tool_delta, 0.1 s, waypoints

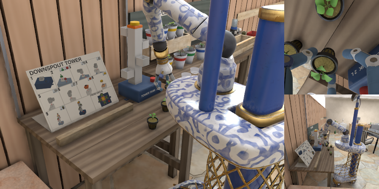R 137 616 1332, 19 98 7, -73 9 68, 57, tips 0 -39 147, 28 16 146, -33 19 147. Base. Camera 710, 0 45 90, 100 0 0

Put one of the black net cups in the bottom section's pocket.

R557515408498499487498t500503500i501500500m502497499 B501500500
